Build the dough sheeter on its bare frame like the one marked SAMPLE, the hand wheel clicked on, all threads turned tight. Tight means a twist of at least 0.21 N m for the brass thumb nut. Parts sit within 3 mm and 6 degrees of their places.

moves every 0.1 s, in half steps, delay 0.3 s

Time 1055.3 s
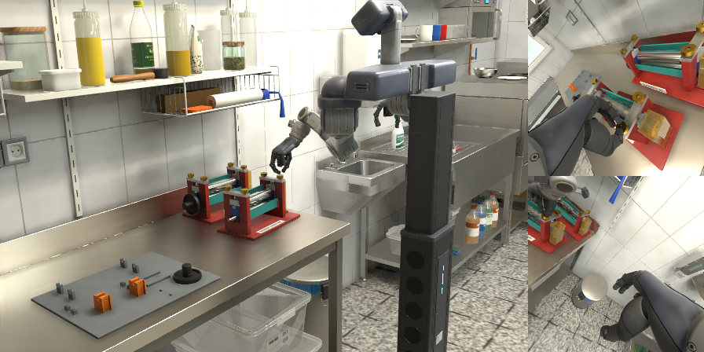C516 R626608820500600500424500565070t515504624i524589626m506589625r490541565l478539559e667623774 L514646789500600500592500539020t516467622i523432624m506431624r490460565l479461558e565608726

hold
L499500495t500498500i500502500m500503500
L491506492
L486514492501500498500i500502500m500502500
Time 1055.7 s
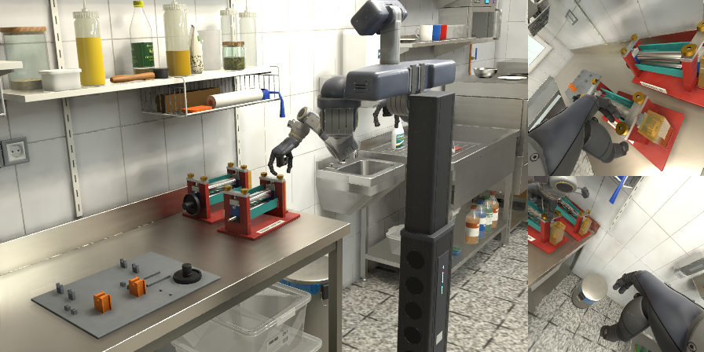C516 R625608820500600500424500565070t515504624i524589626m506589625r490541565l478539559e667623774 L514646789500600500592500539045t515483624i524423625m506423626r490460566l479461560e564608726

L490522494
L496518495
L502508497
hold
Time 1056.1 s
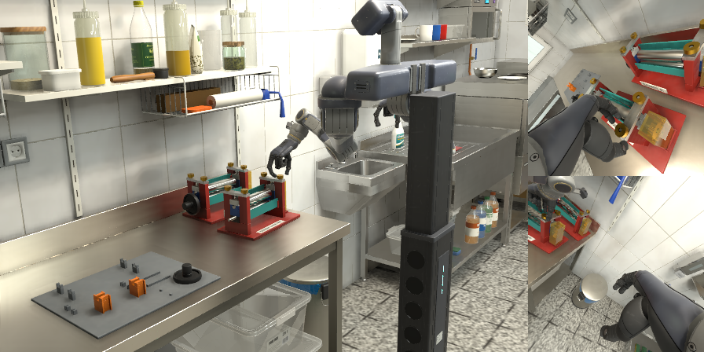C516 R625608820500600500424500565070t515504624i524589626m506589625r490541565l478539559e667623774 L512649789501600500592499539040t515481624i524425625m506426626r490460566l479461560e564609725

L502498497
hold
hold
hold
